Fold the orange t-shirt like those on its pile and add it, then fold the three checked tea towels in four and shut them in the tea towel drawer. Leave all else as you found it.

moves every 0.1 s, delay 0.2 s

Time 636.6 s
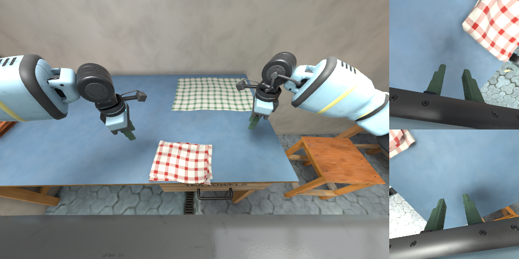C552 R558597334500600497530503595033e613551284 L441597323501600504528503404033e378531278 E500552

R506500500501485500500 L493500510498514501500
R505499500501488500500 L496500508499511501500
R503499500501492500500 L498500505499507501500
R501500500 L500500503500504500500
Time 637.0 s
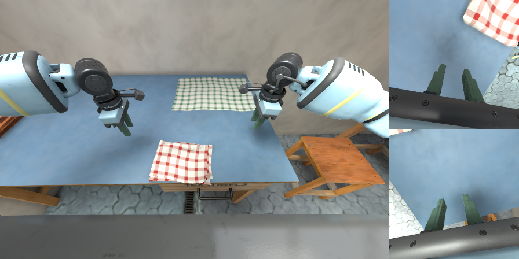C552 R561597334500600499507501600033e616551283 L437597327501600500508500400033e378532278 E500552

R500500500500499500500
L500500500500500500500
R500500500
hold
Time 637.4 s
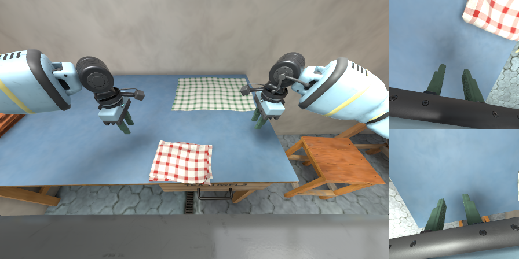C552 R562597334500600500499500600033e616551282 L437597329501600500500500400033e379532279 E500552

B500499500
B501499500
B502498500
B504497500
B505496499
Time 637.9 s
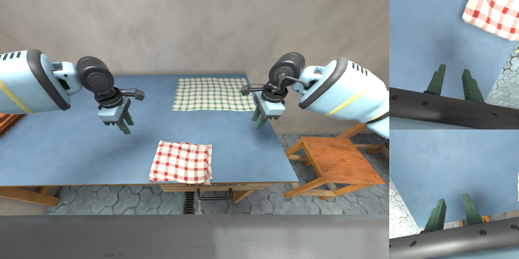C551 R562597334500600500499500600033e616551282 L437597329500600500500500400033e379532279 E500552

B506496499
B506496499
B507495500
B507494499
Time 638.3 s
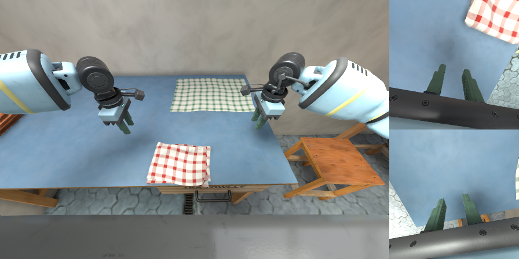C552 R562597334500600500500500600033e616551282 L437597329500600500501500400033e378532279 E500552

B508494499
B508494499
B508494500
B508494499
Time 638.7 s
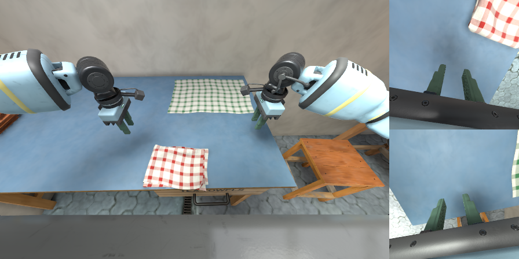C552 R561597334500600500500500600033e616551282 L437597329500600500501500400033e378532279 E500552

B509494499
B509494499
B508494499
B507494499
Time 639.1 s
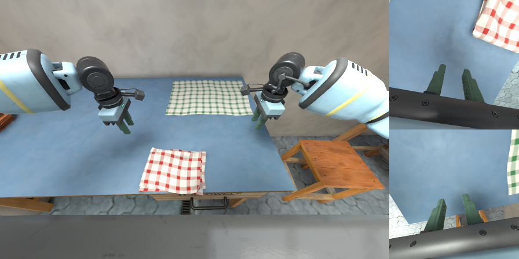C552 R562597334500600500500500600033e616551282 L437597329500600500501500400033e378532279 E500552

B506495500
B506495500
B506496499
B505497499
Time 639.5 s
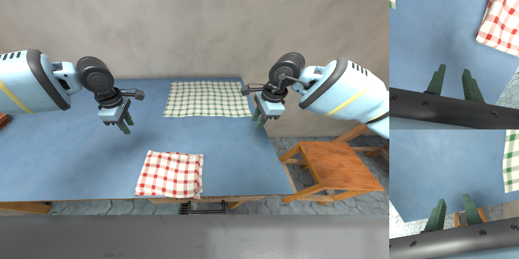C552 R562597334500600500500500600033e616551282 L437597329500600500501500400033e378532279 E500552

B503498500
B502498500
hold
hold
